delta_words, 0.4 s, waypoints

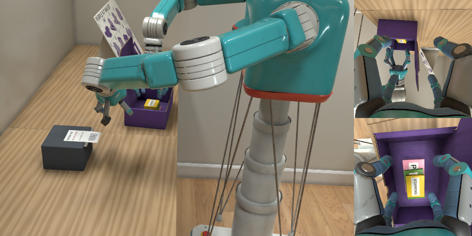R -56 541 1259, -2 97 -24, -58 19 79, 85, tips 0 -49 123, 49 0 123, 0 49 123, -49 0 123. L -142 481 1066, 11 62 77, -71 59 -37, 89, tips 0 51 123, 52 0 124, 0 -51 123, -51 0 123. Base. Camera 1433, 3 45 89, 100 -6 0

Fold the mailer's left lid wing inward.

R right 26 up 13 away 11 tipaway 1 cw 26 tipright 9 close 23t500511500i490500500m500489500r511500500 L left 1 down 2 away 5 close 24t500487500i487500500m500513500r513500500 B500500500
